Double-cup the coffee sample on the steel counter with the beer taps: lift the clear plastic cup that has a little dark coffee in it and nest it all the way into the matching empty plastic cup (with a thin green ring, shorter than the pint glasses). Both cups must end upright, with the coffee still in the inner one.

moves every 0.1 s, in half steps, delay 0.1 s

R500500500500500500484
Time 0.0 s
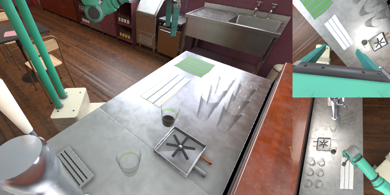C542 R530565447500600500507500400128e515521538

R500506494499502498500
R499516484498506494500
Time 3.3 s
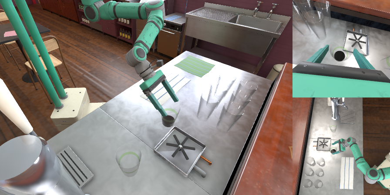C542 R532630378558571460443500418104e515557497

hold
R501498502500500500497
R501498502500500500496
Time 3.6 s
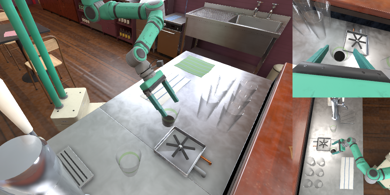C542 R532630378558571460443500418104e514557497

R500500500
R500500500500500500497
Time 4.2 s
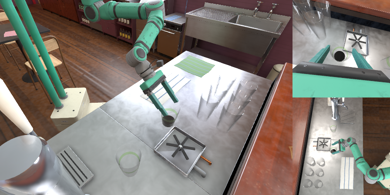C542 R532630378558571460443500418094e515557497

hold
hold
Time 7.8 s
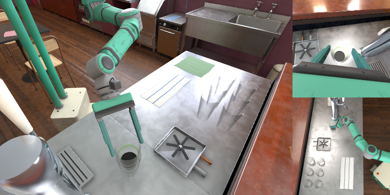C542 R488619318533571437411500454090e482562457

R498522501
R498514501
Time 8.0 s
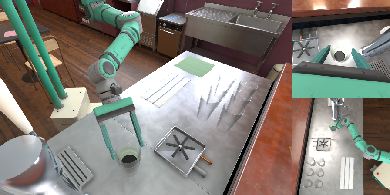C542 R488622317533570437411500454090e482562457

hold
hold
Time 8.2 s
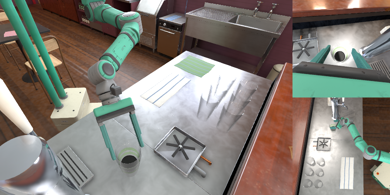C542 R488622317533570437411500454090e482563457

hold
R500508500502502501537
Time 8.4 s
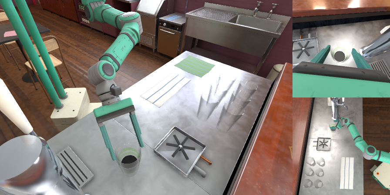C542 R488622317533570437411500454091e482563457

hold
R501506502501500502500
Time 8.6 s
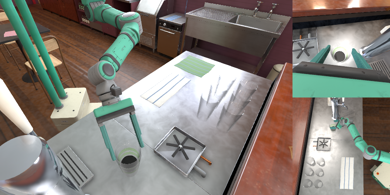C542 R488623317533570437411501455111e482563457

hold
R499498502
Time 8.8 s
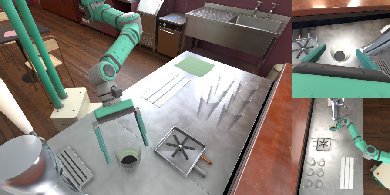C542 R488623317532570437411500455128e482563457

R497490505
R495480512
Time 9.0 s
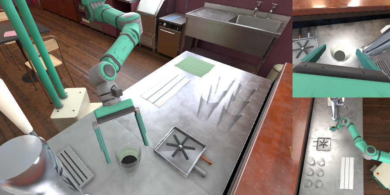C542 R487623318532571437411500454128e483563458

R491464521
R485450529
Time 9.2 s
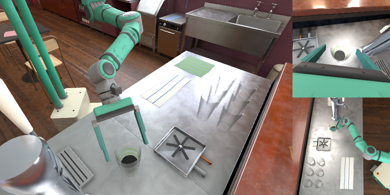C542 R486621319532571437411500454128e485560459

R481434536
R478428540
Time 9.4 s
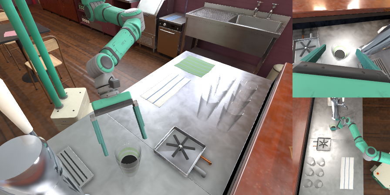C542 R485615323532570437411500454128e487555462

R482430538
R485442533
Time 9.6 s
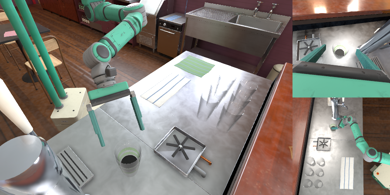C542 R482607327532570437411500454128e490550465

R488458524
R492474517
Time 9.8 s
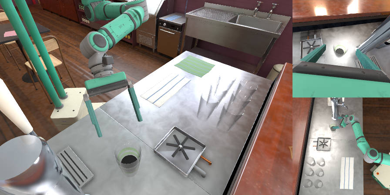C542 R481601330532570437411500454128e491547467

R496488507
hold
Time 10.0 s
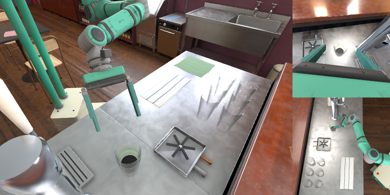C542 R480599332532570437411500454128e491546468

hold
hold
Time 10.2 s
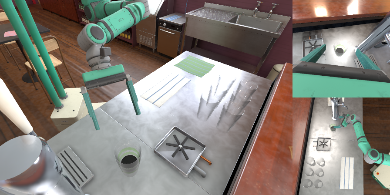C542 R480599332532570437411500454128e491546468

hold
hold
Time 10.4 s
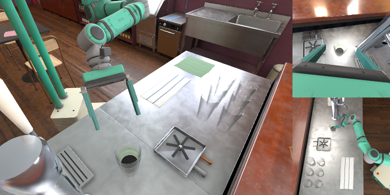C542 R480599332532571437411500454128e491546467

hold
hold
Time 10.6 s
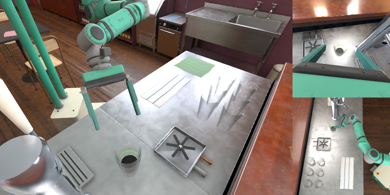C542 R480599332532571437411500454128e491546467

hold
hold
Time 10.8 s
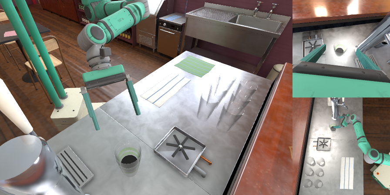C542 R480599332532571437411500454128e491546467

done
